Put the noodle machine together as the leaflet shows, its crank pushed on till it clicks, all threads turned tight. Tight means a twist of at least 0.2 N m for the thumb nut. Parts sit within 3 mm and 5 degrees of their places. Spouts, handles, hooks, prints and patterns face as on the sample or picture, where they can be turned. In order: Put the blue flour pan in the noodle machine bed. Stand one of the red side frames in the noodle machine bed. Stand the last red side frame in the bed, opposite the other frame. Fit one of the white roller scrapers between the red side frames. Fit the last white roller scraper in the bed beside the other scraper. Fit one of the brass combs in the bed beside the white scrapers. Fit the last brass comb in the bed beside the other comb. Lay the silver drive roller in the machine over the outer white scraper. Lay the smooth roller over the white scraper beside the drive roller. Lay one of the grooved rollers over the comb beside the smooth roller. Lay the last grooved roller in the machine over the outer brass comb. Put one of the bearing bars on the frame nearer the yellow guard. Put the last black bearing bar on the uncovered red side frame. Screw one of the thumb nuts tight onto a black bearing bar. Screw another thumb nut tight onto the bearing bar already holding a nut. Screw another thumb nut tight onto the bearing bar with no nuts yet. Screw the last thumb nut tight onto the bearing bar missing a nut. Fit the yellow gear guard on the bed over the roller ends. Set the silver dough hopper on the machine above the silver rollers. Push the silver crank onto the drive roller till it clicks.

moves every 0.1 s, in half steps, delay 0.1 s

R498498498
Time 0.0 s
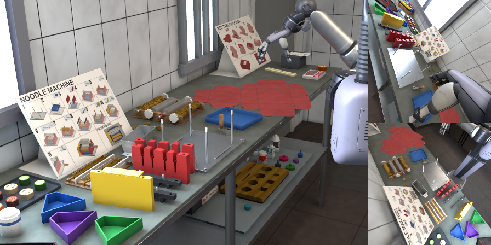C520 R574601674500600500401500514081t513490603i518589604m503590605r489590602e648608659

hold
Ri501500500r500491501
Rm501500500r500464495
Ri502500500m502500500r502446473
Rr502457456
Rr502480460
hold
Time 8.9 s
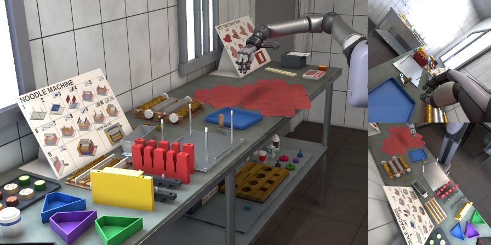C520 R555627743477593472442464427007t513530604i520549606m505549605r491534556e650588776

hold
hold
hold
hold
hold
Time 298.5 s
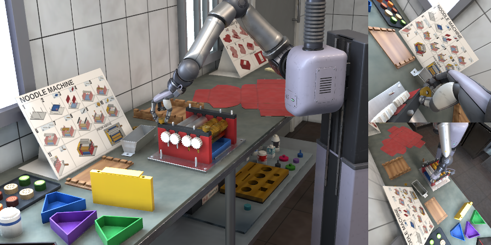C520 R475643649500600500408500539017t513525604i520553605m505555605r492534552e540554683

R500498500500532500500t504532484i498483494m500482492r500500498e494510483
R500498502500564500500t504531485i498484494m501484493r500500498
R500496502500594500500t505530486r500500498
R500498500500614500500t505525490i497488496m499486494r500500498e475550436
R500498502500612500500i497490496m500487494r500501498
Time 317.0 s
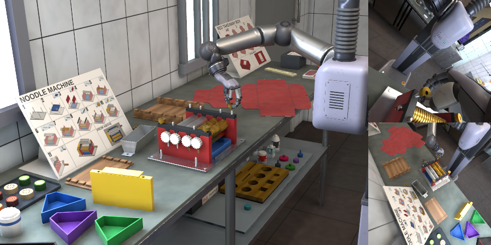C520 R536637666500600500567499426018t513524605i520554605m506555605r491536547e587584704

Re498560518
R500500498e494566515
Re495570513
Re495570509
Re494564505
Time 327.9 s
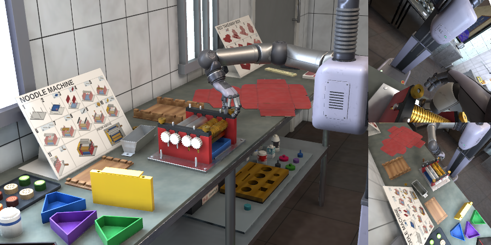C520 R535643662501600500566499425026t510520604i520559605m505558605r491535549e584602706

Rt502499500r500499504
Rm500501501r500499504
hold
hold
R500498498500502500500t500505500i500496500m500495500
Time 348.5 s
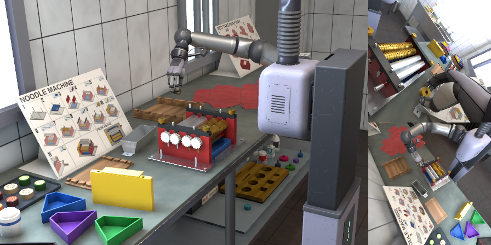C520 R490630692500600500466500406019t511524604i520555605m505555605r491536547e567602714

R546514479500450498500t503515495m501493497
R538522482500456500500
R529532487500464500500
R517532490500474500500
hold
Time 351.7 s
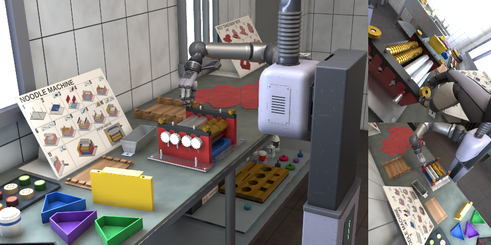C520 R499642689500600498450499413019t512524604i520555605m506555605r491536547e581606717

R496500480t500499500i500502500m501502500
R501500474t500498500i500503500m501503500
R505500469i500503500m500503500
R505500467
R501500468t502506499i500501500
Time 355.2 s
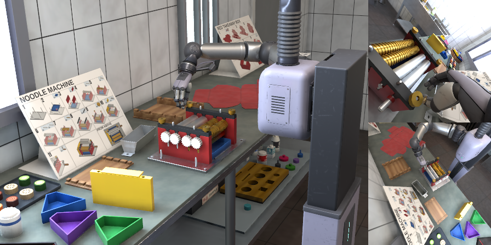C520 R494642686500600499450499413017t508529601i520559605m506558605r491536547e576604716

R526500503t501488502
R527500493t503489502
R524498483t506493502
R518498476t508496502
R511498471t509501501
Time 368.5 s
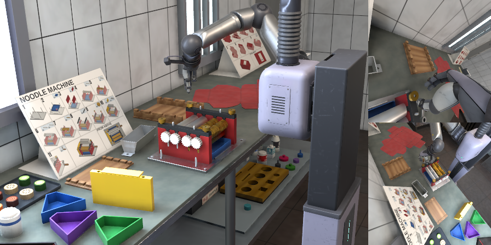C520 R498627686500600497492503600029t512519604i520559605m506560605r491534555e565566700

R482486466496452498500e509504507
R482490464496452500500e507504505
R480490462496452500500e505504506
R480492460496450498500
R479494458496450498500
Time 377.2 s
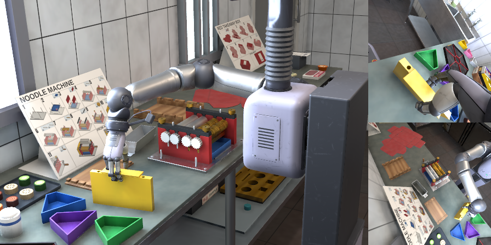C520 R450651566508597525470526408041t512513604i520565605m506566605r491534555e510597621

R500500498
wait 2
Rt500505500i500495500m500495500
hold
Rm500495500
Rt500501500i500496500m500495500
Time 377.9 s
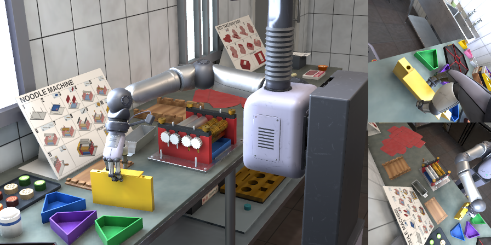C520 R450651566508597525470526408034t512516604i520562605m506562605r491534555e510597621

Rt501505500i500498500m499497499
Rt502517497i499493499m499493498r500500498
Rt503527492i499489497m499489495
Rt502528491i499488497m500488495r500500498
R502498500500502500500t502528491i499485496m500485495r500500498
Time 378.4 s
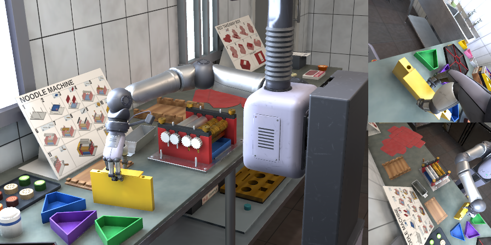C520 R450651565508597525470526408029t513519604i520560605m505560605r491534553e510597621

Rt502527491r500500498
Rr500500498
Rr500500498
hold
Rr500500498
R502496498e500510502
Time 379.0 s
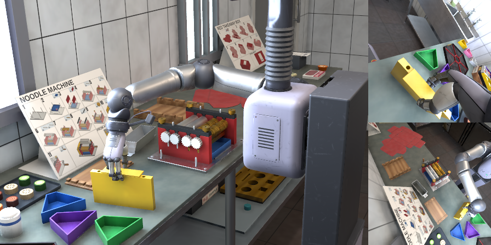C520 R450651566508597524469526409029t512519604i520560605m506560605r492534550e510597621

R502478498
R502456500r500501498
R505426508500502500500
R514406521500504500500
R531404549502506500500
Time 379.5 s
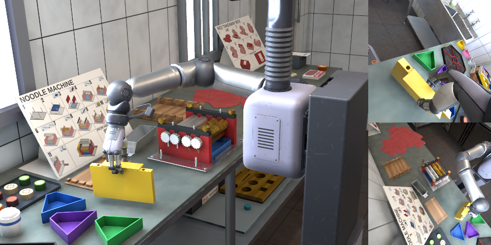C520 R451644566508597524469526409029t512519604i520560605m506560605r491535548e511596622

R551416579502510500500e559462564
R565432604502512500500e577476582
R573442617502512498500
R575448621502512498500
R575450619504510498500
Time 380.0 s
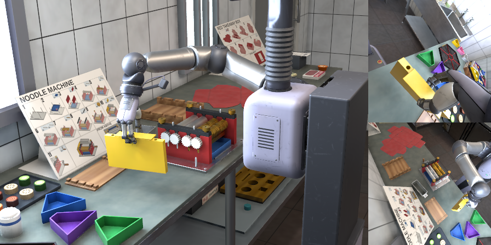C520 R463628586510596525462527412029t512519604i520560605m506560605r491535547e526588637

R575450619504510498500e599492564
R575452619504512498500e599498556
R575452621502512498500e596502548
R573452619502512498500e597500540
R573450617502510500500e592500532
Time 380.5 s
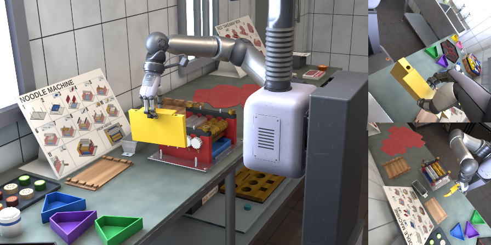C520 R476620608513596525456528415029t512519604i520560605m506560605r491535547e542587647

R570454611504510498500e583504525
R558460592504510498500
R544470570
R527480541
hold
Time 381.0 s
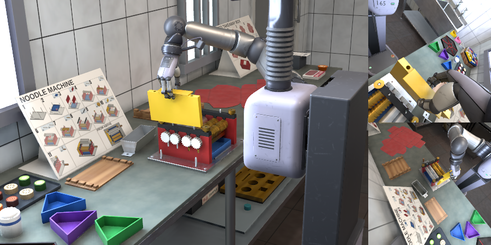C520 R488612628515595526451530418029t512519604i520560605m506560605r491535547e557587652

Rt504527490i498486496r500501499
hold
hold
hold
hold
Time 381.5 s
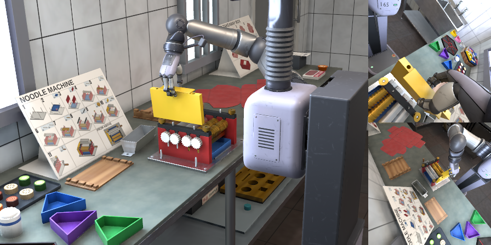C520 R489611630516595526451530419029t513519604i520560605m506560605r491536546e559587652

hold
hold
R498498496
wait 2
R500496496
hold
R502498496498500502500
R502510498494500505500
R502528500491500507500
R502550500491500507500
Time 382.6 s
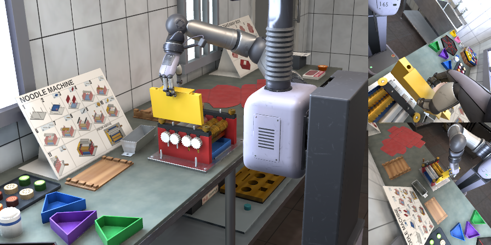C520 R489612630515596525450529418029t513519604i520560605m506560605r491536546e559588652

R502568500
R502580498496500502500
R502584498
R500586496
R500586498e511538507
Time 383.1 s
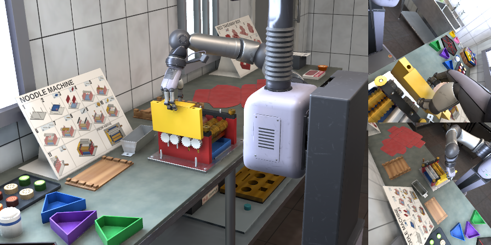C520 R489625630512597521450524417029t513519604i520560605m506560605r491536546e563593654

R500578498e509532505
R502564498t502527491
R502540496
R502520496
hold
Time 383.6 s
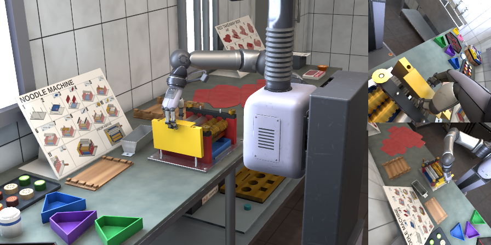C520 R489640630512597521450524417029t513519604i520560605m506560605r491536546e565599655

hold
hold
hold
R498504498
R498512498
R498518498
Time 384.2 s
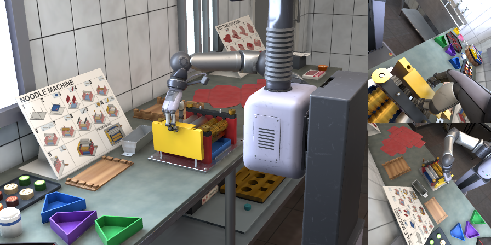C520 R489642630512597521449524417029t513519604i520560605m506560605r491536546e565599655

R500518498
R500512496
hold
hold
R500498498
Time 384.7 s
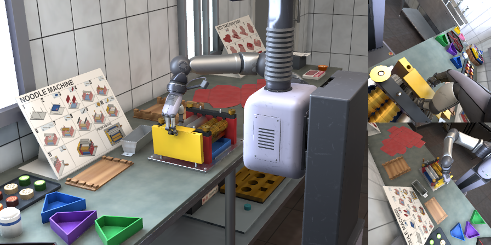C520 R489644630512597521450524417029t513519604i520560605m506560605r491536546e565600655

hold
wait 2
R500506498
R500514496
R500520496
R502520496
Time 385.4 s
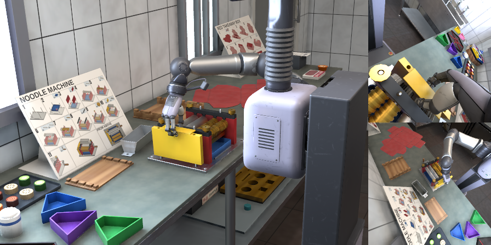C520 R488646630512597521450524417029t513519604i520560605m506560605r491536546e565600655

R502514498
hold
hold
hold
hold
R500498498
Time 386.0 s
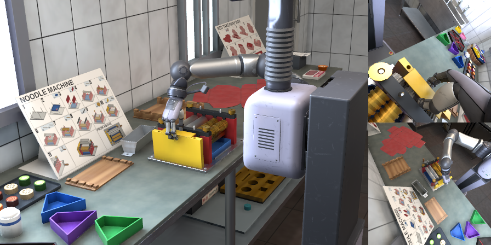C520 R489648630512597521450524417029t513519604i520560605m506560606r491536546e565601655

R500500498t501520494i499489497m499489496
Rt500507499i500496499m500496499
Rt500499500i500501500m500501500
Rt500498500i500502500m500502500
Rt500497500i500503500m500503500
Rt500496500i500503500m500503500
Rt500495500
Rt500494500i499500500
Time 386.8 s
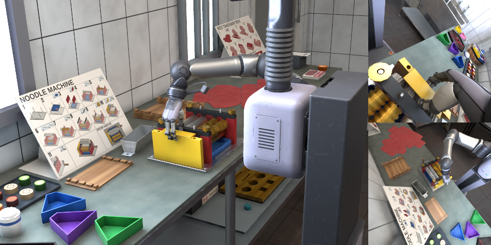C520 R488648630512597521450524417033t513518604i520564605m506564606r491536546e565601655

R500496500t500493500i500499500
R500480500t500493500i500499500
R500458500t500492500
R500430500498508500500t500492500
R502412500496516500500t500492501e504476498
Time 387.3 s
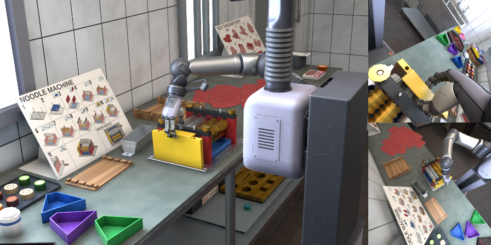C520 R488645630512597521449524417038t513514604i520564605m506565606r491536546e565600655

R502428498t500499501r500499503e500484498
Rt500503500m500499499r500499504
R500482498t500505500r500499504
R500494498500502500500m499499500r500499505
Rr500499504
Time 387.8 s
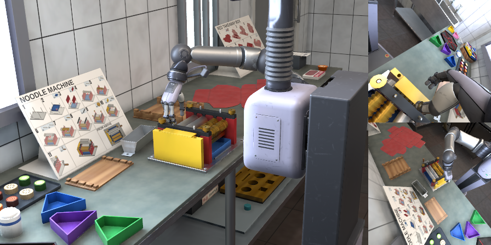C520 R489635630513597518444522420038t513514604i520564605m506564605r492535551e565597655

Rr500499504
hold
R496494500500504500500t500495500i500506500m500506500
R485480514496516498500t500487500i500514500m500514500
R473466529492530499500t500480500i500518500m500520499
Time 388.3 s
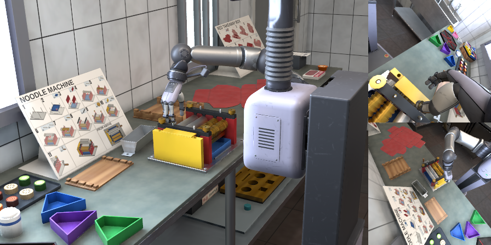C520 R488634631514598517442522422048t513510604i520569605m505570606r492534555e565597655

R461466544490540499500
R454472555488546499500i500509500m500509500
R449482564488546499500m500503500
R445488568488548501500
R441494571490548501500
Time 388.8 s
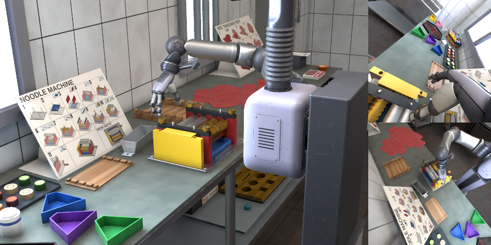C520 R480629640518598506423517438080t513494604i520585606m505585605r492534555e562595654

R441496573490548503500e463502494
R441498573490546503500e459504492
R441500573490546505500e459506492
R441500573490548505500e457504491
R443502570491548507500e457504491
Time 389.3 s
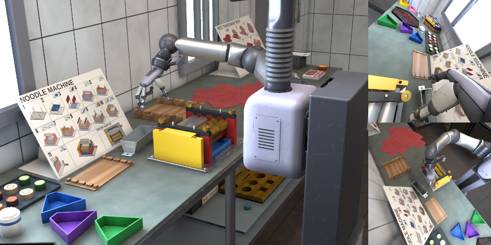C520 R468629654516598492407512465080t513493604i520585606m505585605r492534555e554595653

R447508568491548507500e457506491
R451514564491548507500e463510490
R454526557493548507500
R459536551493548509500
R466550544493546509500
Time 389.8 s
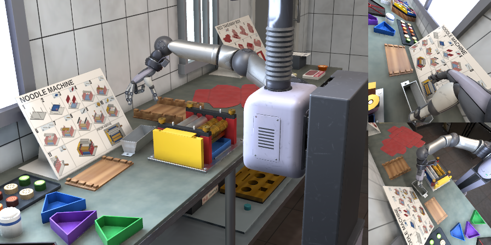C520 R457632668506598481400507500080t513493604i520585606m505585605r492534555e545597650

R474564537493546511500
R481580526493546511500
R488588515495544511500
R495582507497536508500
R500564500497526506500
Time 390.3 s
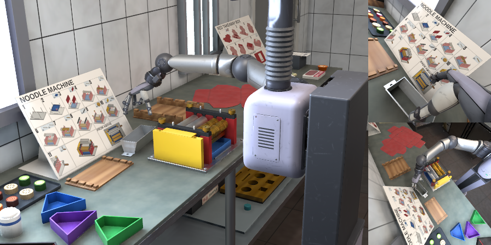C520 R452646674494597476404501528080t513493604i520585606m505585605r492534555e546601651

R502540498498516504500
hold
hold
hold
hold
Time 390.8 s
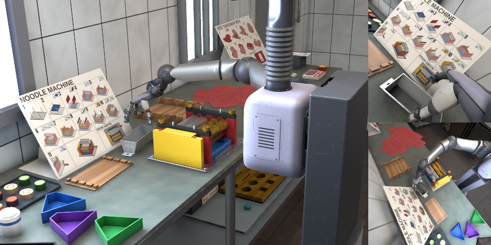C520 R452653674490597476407499537080t513493604i520585606m505585605r492534555e549604652

R500520498500500498500
R502540498e496522500
R502558498e492528499
R500560498e498532496
R500554498500502500500
R500544496
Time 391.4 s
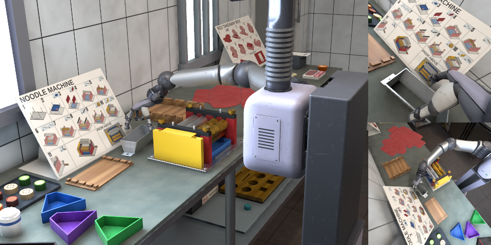C520 R452660674491597476407500537080t513493604i520585606m505585605r492534555e548607652

R502530496
hold
hold
hold
hold
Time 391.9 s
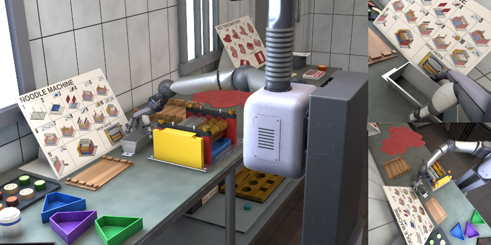C520 R452667674491597476407500538080t513493604i520585606m505585605r492534555e547610651

hold
hold
R500496498
R500496500
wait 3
Rt500505500i500498500m500496500
Rt500506500i500497500m500495500
Ri500497499m500495500
Rt500505500i500497499m500495500
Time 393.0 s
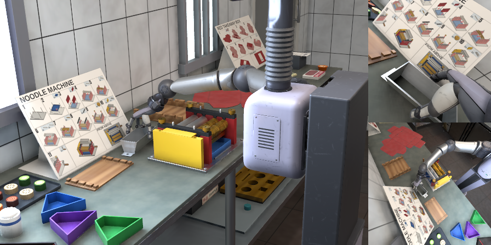C520 R452667674491597476407500538071t513498604i520582606m505581605r492534555e547610651

Rt500506500i500496500m500495500
Rt500506500i500494500m500495500
Rt500506500i500494500m500495500
Rt500501500i500495500m500495500
Rt500501500i500499500m501500500
Rt500509500i500496500m500497500
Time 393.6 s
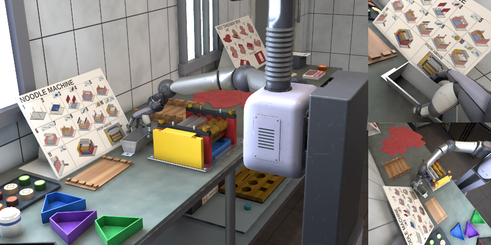C520 R452667674491597476407500538058t513504604i520575605m505574605r492534555e547610651

Rt500518499i499493500m500494499r500500498
Rt501523498i499490500m500490499
Rr500500497
Rt502521497i499488500m500488498
Rr500500498
Rr500500498
hold
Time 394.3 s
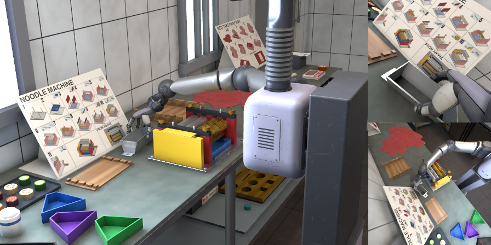C520 R452667674491597476407500538054t513507604i520575605m506573605r492534551e547610651

Rr500500498
hold
R502486496t502521498r500501498
R502468496
R502442498
R502416498r500501499
R502392498500502500500
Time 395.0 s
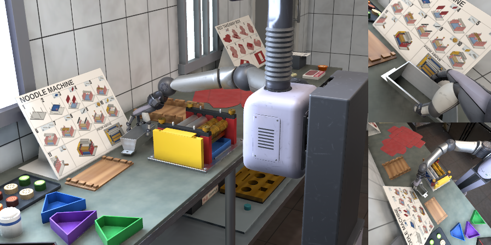C520 R452663674491597476407500538055t513507604i520574605m506573605r492535548e548608652

R500374496e506454501
R499364492500504500500
R497360486500504500500
R490366467500506500500
R480380442500506500500
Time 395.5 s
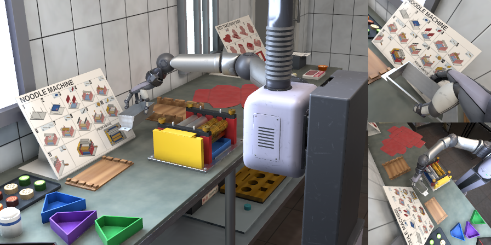C520 R452637673490597476408500540055t513507604i520574605m506573605r492536548e549596652

R469406415500508500500e486454485
R461436396500508500500e480464484
R461462398
R468480411500504500500
R479492436
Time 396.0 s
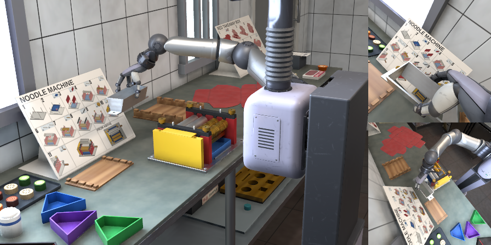C520 R446623659489597476410501544055t513507604i520574605m506573605r492536548e546590649

hold
R496498482
hold
R500496496
hold
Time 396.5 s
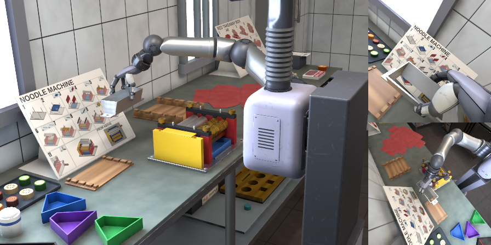C520 R443622651489596476411501545055t513507604i520574605m506573605r492536548e544588648

B500499500
B497494500
B491485500
B484474500
B479464499
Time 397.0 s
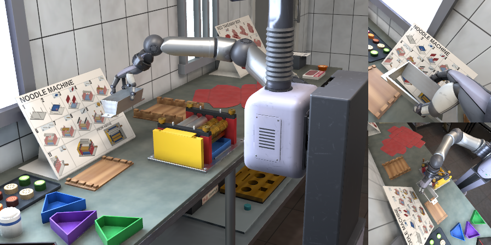C520 R446622653489597476410501544055t513507604i520574605m506573605r492536548e550588651

B474456499
B470449499
B467445499
B466443499
B466444499
